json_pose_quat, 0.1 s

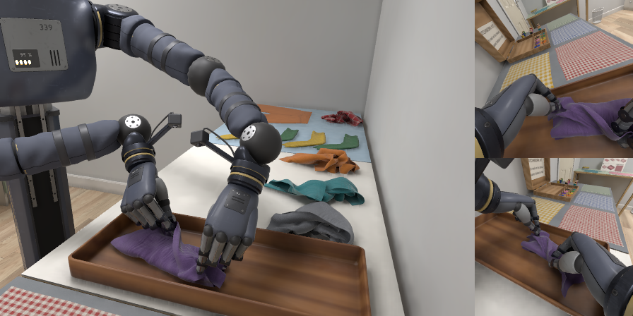R 558 82 47, 46 32 -83, 62 -79 3, 0, tips 12 44 125, 16 54 126, 6 45 63, -10 43 56, -22 42 51. L 679 62 47, -19 -25 -95, -65 76 -7, 0, tips 15 -40 126, 17 -52 126, 6 -45 63, -10 -43 56, -22 -42 51. Base. Camera 1056 -220 401, -69 64 -34, 67 74 4
{"right": {"position": [0.558, 0.082, 0.047], "rotation": [0.081, -0.902, -0.316, -0.282], "gripper": 0.000, "thumb": [0.012, 0.044, 0.125], "index": [0.016, 0.054, 0.126], "middle": [0.006, 0.045, 0.063], "ring": [-0.010, 0.043, 0.056], "little": [-0.022, 0.042, 0.051]}, "left": {"position": [0.679, 0.062, 0.047], "rotation": [0.132, 0.335, -0.929, 0.086], "gripper": 0.000, "thumb": [0.015, -0.040, 0.126], "index": [0.017, -0.052, 0.126], "middle": [0.006, -0.045, 0.063], "ring": [-0.010, -0.043, 0.056], "little": [-0.022, -0.042, 0.051]}, "base": [0.000, 0.000, 0.000]}

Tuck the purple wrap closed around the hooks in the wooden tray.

{"right": {"thumb": [0.017, 0.065, 0.117], "index": [0.020, 0.034, 0.118], "ring": [-0.011, 0.042, 0.056], "little": [-0.021, 0.041, 0.051]}, "left": {"position": [0.679, 0.065, 0.050], "rotation": [0.153, 0.339, -0.924, 0.093], "thumb": [0.017, -0.064, 0.117], "index": [0.021, -0.031, 0.117], "ring": [-0.011, -0.043, 0.055]}}
